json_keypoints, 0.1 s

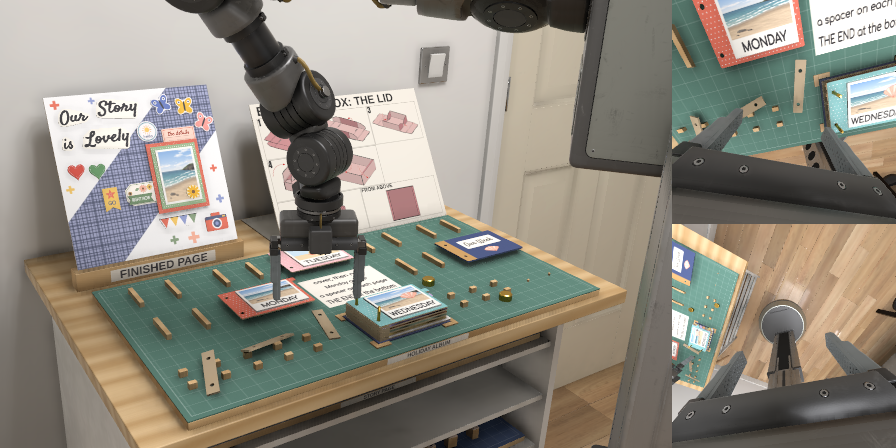R 305 -86 1318, 0 0 -100, 0 -100 0, 110. L 137 507 937, 0 0 -100, 40 -92 0, 110. Base. Camera -842 189 1448, 89 27 -37, 30 -95 3
{"right": {"points": [304.7, -86.1, 1438.1, 304.7, -21.2, 1318.1, 304.7, -151.2, 1318.2]}, "left": {"points": [137.1, 507.4, 1057.5, 162.8, 447.5, 937.7, 111.7, 566.5, 937.2]}, "base": [0.0, 0.0, 0.000]}

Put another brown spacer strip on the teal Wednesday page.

{"right": {"points": [304.7, -86.2, 1438.1, 304.7, -21.3, 1318.0, 304.7, -151.3, 1318.1]}, "left": {"points": [123.4, 522.4, 1057.3, 159.2, 467.7, 937.5, 87.9, 576.4, 937.0]}, "base": [-0.2, 0.0, 0.000]}
